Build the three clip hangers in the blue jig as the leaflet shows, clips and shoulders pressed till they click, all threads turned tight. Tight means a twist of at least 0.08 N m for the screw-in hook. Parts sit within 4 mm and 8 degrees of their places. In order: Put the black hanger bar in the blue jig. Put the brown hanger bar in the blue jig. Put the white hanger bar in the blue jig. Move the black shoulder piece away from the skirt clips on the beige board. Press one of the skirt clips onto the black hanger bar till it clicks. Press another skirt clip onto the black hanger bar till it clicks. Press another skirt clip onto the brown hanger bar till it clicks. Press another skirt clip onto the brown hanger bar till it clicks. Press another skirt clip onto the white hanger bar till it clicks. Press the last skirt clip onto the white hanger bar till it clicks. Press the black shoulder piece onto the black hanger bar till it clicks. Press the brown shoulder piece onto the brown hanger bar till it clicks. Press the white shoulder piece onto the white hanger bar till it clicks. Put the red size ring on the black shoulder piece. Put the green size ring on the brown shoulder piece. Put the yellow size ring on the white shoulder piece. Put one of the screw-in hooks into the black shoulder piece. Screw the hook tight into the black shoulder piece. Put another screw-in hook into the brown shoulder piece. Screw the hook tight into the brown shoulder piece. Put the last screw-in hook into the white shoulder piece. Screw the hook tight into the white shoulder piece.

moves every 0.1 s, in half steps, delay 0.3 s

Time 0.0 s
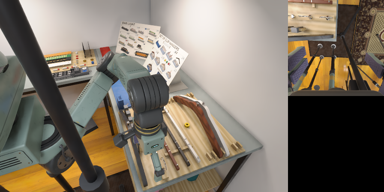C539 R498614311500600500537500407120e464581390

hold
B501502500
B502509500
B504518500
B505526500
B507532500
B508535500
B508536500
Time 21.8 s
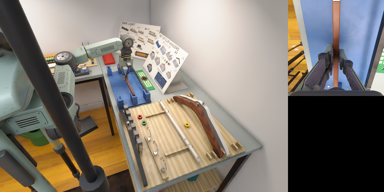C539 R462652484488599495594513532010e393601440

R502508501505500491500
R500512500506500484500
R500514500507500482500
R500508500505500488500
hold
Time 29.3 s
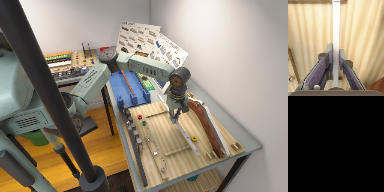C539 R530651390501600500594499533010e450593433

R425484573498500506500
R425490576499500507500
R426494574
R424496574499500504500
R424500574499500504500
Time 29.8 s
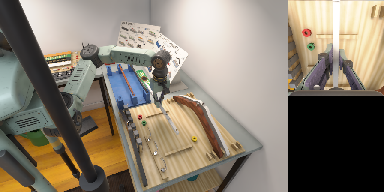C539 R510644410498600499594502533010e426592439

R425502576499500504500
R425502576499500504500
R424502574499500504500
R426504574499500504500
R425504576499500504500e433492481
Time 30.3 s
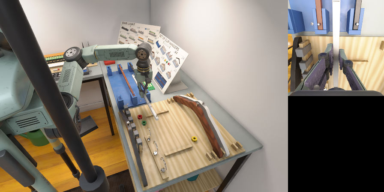C539 R488643431495600498594506533010e402596441

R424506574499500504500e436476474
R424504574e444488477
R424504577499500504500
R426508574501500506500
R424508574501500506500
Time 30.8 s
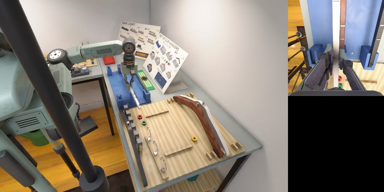C539 R467645452492600496594509532010e385596436

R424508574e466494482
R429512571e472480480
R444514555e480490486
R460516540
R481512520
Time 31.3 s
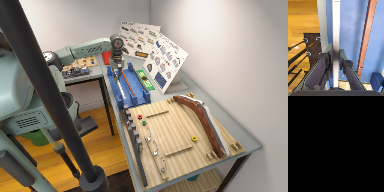C539 R447647472489599495594512532010e375596431

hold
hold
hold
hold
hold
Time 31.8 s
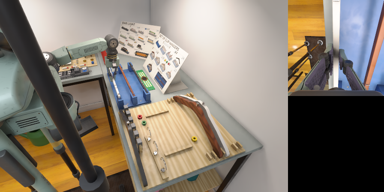C539 R441649477489599496594512532010e373597431

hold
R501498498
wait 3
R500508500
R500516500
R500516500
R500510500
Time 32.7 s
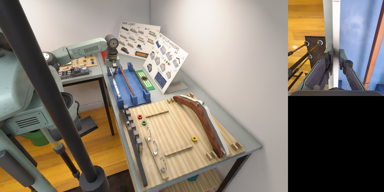C539 R442650477489599496594512532010e373597431

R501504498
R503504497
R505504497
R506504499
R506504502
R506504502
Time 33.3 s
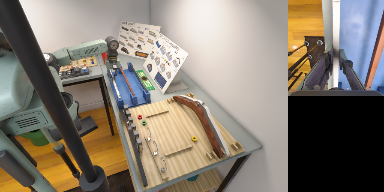C539 R442652477489599496594512532010e373598431

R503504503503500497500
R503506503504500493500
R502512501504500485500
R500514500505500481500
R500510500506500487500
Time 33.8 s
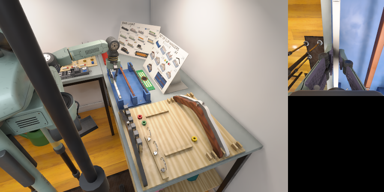C539 R442653477490599497594511533010e372599431

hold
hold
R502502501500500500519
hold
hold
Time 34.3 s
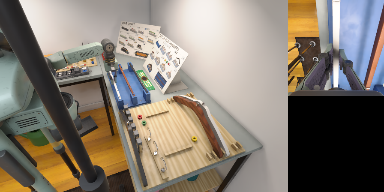C539 R442655477500600500594500533010e367602428

hold
hold
hold
hold
hold
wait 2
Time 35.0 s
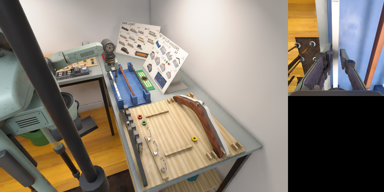C539 R442655477500600500594500533026e367602429

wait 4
R497502500
hold
hold
hold
R504478493500500500508
R505456481
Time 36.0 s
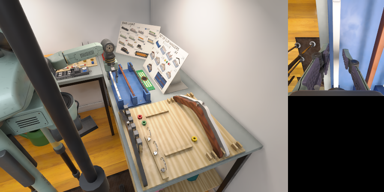C539 R442655477500600500594500533030e366602428

R514454452
R524462424
R530468410
R529472408
R529478405
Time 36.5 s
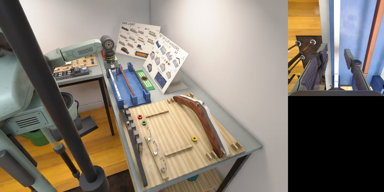C539 R445646467500600500594500533038e365597426

R530480403
R530480403e506472492
R530480406e511470493
R532480404e519488508
R532482404e526506522
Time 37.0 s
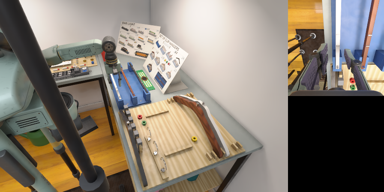C539 R453640441500600501594500533038e365590423

R530484406
R530484406e538494520
R531482402e550496528
R530484403e556488523
R532486404e567490526
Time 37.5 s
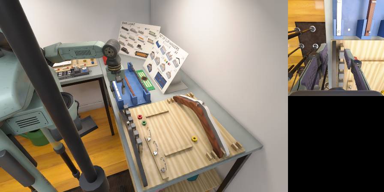C539 R461635415500600501594500533038e373587427

R533484400e583500534
R533484403e597500533
R531486402e606498528
R531490402e604484512
R529492408e607486505
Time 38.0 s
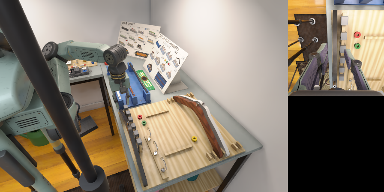C539 R470630389500600501594500533038e393585434

R522498425e597504507
R516506449e577516507
R510506472e543512504
Re513506503
hold
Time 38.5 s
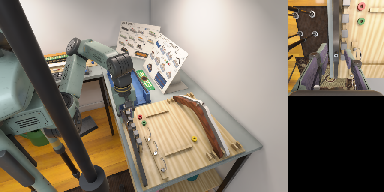C539 R476629367500600501594500533038e420583436

hold
hold
hold
R500518500
R500538500
R500548500
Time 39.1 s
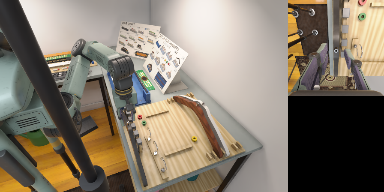C539 R477630366500600500594500533038e422584436

R500550500
R500546500
R500538500
R500524500
R500510500
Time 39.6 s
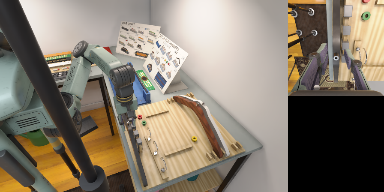C539 R477640366500600500594500533038e423588438

hold
hold
R500500500500500500462
hold
hold
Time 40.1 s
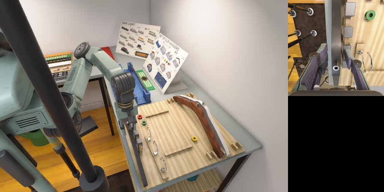C539 R477645366500600500594500533038e423589438

hold
hold
hold
hold
hold
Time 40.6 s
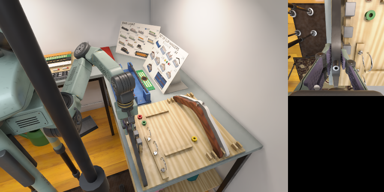C539 R477645366500600500594500533016e423589438

hold
hold
hold
hold
R500478500
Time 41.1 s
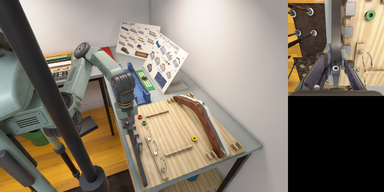C539 R477645366500600500594500533015e423589438

R500452500
R502428501
R504414501
R509408502
R516404506
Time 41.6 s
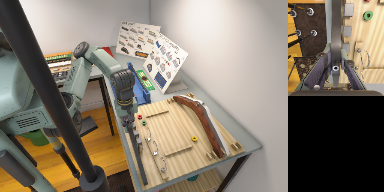C539 R477638366500600500594500533015e422586437

R534412512
R554428519e526470480
R575464525e537482484
R585504529e543500491
R588534531e545514498
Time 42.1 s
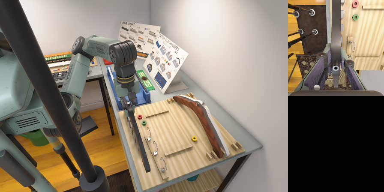C539 R483613368500600500594501533015e426578432

R584552530e544522503
R577566527
R568574522
R553584518
R535588514
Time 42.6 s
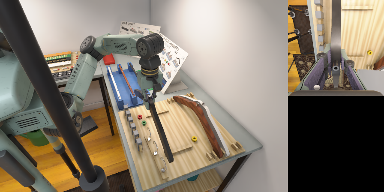C539 R505619376499600500594501533015e439581431

R521578506
R509560502
R500532500
hold
R500500500
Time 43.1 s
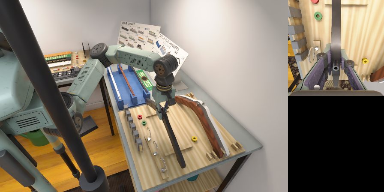C539 R516640380499600500594501533015e445590434

hold
hold
hold
R500508500
R500516500
R500516500
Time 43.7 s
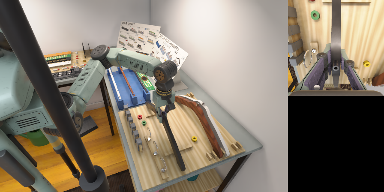C539 R516642380500600500594500533015e445591434

R500510500
hold
R500504500499500502523
hold
R500502500500500500500
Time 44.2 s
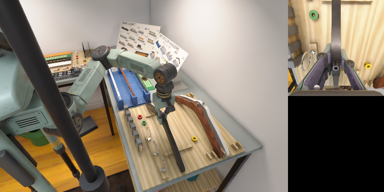C539 R516645380500600500594500533015e445592435

hold
hold
hold
hold
hold
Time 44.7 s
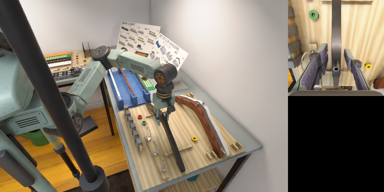C539 R516646380499600500594501533038e445593435

hold
hold
R498474506
R493452518
R481460552
R470480584
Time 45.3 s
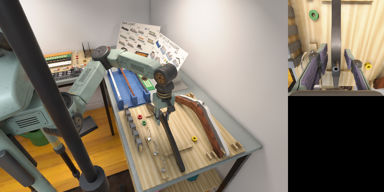C539 R516645380499600500594501533038e444592435

R461498598
R451508594
R435512579
R421512565
R408512543
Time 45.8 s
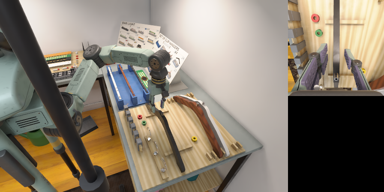C539 R508638399500600500594501533038e427594440

R397512524500498500500e386514497
R395512512e380490479
R398516507e384490472
R422522503
R449528502
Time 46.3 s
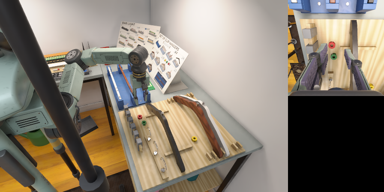C539 R484642412500600500594500534038e396598440

R476520501
R493506499
hold
hold
R500520500
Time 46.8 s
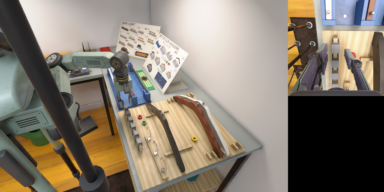C539 R468647412500600500594500534038e383601437

R500538500
R500542500
R500538500
R500524500
R500510500
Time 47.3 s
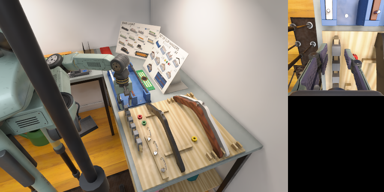C539 R468652412500600500594500534038e382604437

R500504500
hold
hold
R500500500500500500462
hold
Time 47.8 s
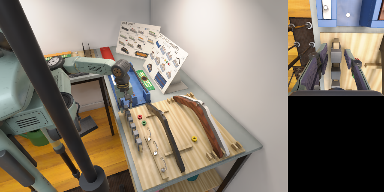C539 R468657412500600500594500534038e382606438

hold
hold
hold
hold
hold
hold
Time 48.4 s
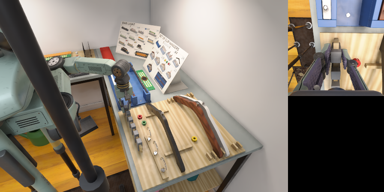C539 R468657412500600500594500534022e382606438

hold
hold
hold
hold
R500476500
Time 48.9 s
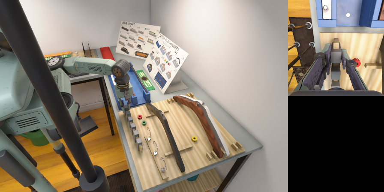C539 R468657412500600500594500534021e382606438

R500452500
R500440500
R501438506
R501442534e495472491
R501450565e482458480
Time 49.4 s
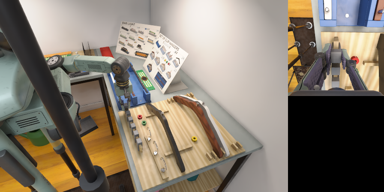C539 R468648412500600500594500534021e383602437

R500466588500500497500e477470481
R501480597502502494500
R503488603506500492500
R503494603506500492500
R502496602504500493500
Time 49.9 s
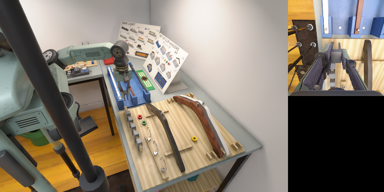C539 R468637428501600499594499534021e379596434

R502498602504500493500
R502500605505500494500
R503500603505500494500
R503500601505500494500
R502502602505500494500
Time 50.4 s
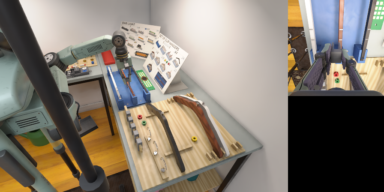C539 R469635456508600502594492533021e380601436

R503504601505500494500
R504504602504500493500
R504504602505500491500
R504506602506500492500
R503508603505500494500
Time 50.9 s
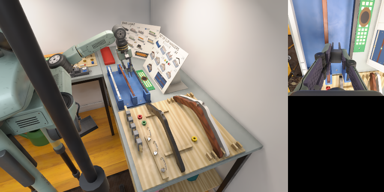C539 R469635484514599504593486533021e388604439

R504510599
R505516576504500498500
R503516549
R501512527
hold
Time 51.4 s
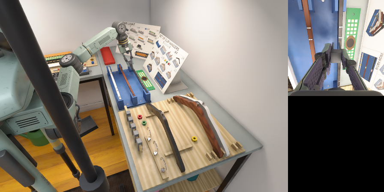C539 R470637511520598505593480532021e403605443

hold
hold
hold
hold
hold
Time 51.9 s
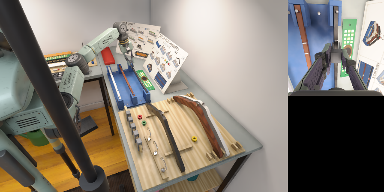C539 R470639516520598507592479532021e405605443

R503498500
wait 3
R499508502
R499514502
R500512500
R500506500
R500504500
